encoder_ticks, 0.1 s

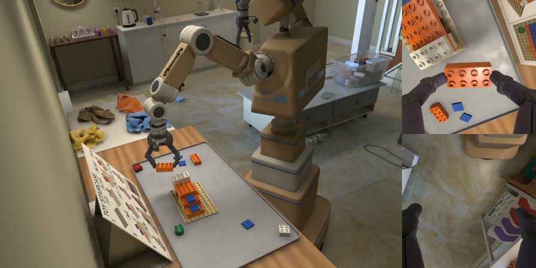R joints 151 21 -116 98 -83 53 67, 348 -213 352, 0 0 -100, 0 100 0, 126, tips 0 -74 146, 0 74 147. L joints -23 137 -57 94 3 37 -31, 204 671 126, 1 0 -100, 83 56 1, 57, tips 0 36 145, 0 -37 146. Torso joints 434. Base. Camera -530 1361 814, 54 -68 -50, -81 -58 -8
3769,2288,726,3166,1099,2650,2812,126,0,-74,146,0,74,147,1783,3608,1394,3113,2084,2473,1698,57,0,36,145,0,-37,146,434,0,0,2048

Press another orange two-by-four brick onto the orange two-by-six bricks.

3769,2288,726,3166,1099,2650,2813,126,0,-74,146,0,74,147,1874,3602,1295,3159,2060,2459,1760,42,0,7,136,0,6,130,434,0,0,2048
